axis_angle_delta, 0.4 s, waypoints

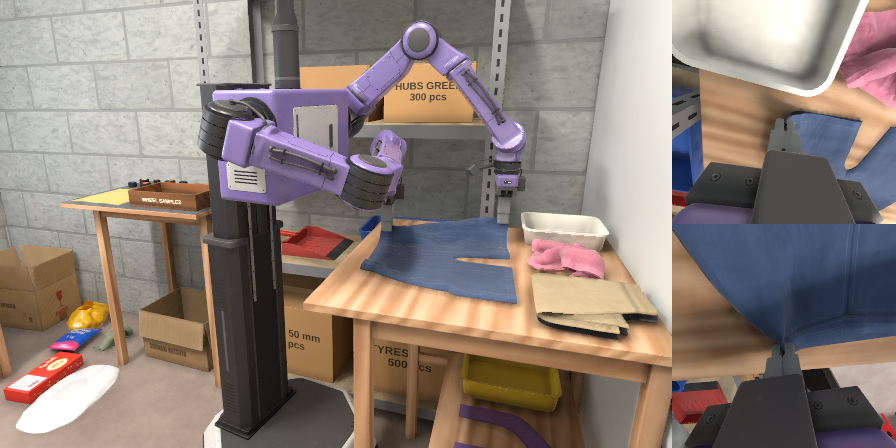R 243 163 45, 0 0 -100, 24 -97 0, 5. L 517 303 64, 0 0 -100, 24 -97 0, 3. Base. Camera 701 -941 393, -47 84 -28, 88 48 -1

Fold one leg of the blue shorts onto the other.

right position: 0.3 -1.5 3.0; rotation: 0.02 -0.02 1.00 3.9; gripper: 0.7
left position: 0.4 -2.4 5.3; rotation: 0.00 0.06 1.00 3.9; gripper: 0.1
base: 0.0 0.0 0.0
